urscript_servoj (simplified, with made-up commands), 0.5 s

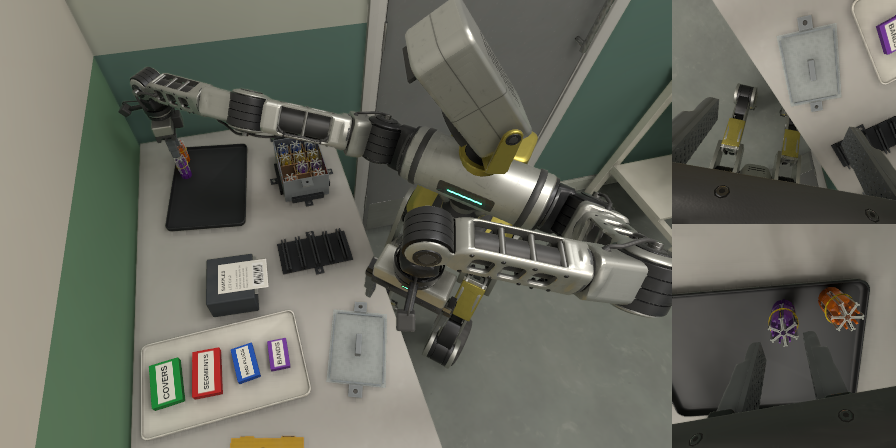R joints 118 55 101 39 52 82 -44, 203 -764 117, -1 0 -100, -71 -70 0, 35. L joints 127 10 -96 79 -54 97 -111, 404 -7 300, 0 0 -100, 0 -100 0, 110. Torso joints 330. Base. Camera 711 30 934, -51 -28 -81, -50 87 1
right: servoj([2.0673, 0.9636, 1.7693, 0.6778, 0.9088, 1.4337, -0.7688])
right: rq_move(174)
left: servoj([2.2133, 0.1709, -1.6787, 1.3766, -0.9501, 1.6995, -1.9300])
left: rq_move(0)
set_torso([0.330])
set_base([0.000, 0.000, 0.0000])

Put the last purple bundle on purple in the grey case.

right: servoj([2.0316, 0.9608, 1.8095, 0.7121, 0.9204, 1.3860, -0.7843])
right: rq_move(163)
